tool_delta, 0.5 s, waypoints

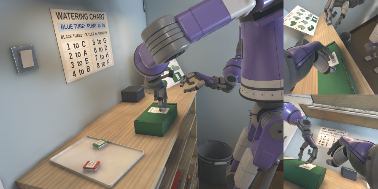R 175 285 956, -89 43 -14, -45 -87 21, 16, tips 15 31 124, 23 62 125, 7 62 125, -10 40 66. L 53 334 858, -3 100 -9, -28 -10 -96, 30, tips 15 -25 124, 24 -69 125, 6 -69 125, -10 -40 66. Base. Camera 1241, -3 30 95, 99 11 0

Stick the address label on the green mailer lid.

R496500498501502498502t500497500i500503500m500503500r500500499 L500510488500501497502t500503500i500497500m500497500r500500500 B500500500
